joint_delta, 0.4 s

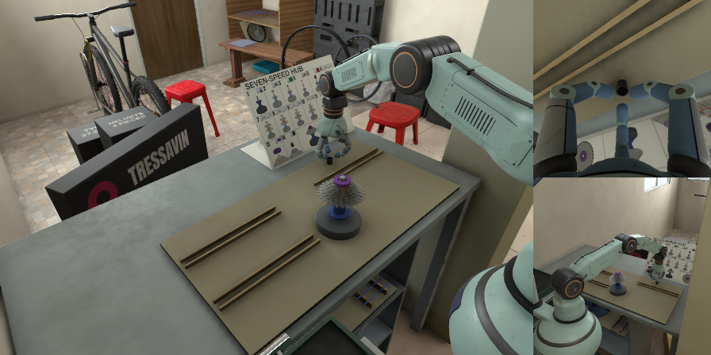R joints 17 67 49 2 60 -49, 649 -200 861, 0 0 -100, 85 52 0, 24, tips 0 -20 133, 17 10 132, -17 10 132. Torso joints 319. Base. Camera -4 570 1490, 65 -50 -58, -63 -77 -4

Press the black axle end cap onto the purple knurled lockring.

R500516492500492500499t500500500i500500500m500500500
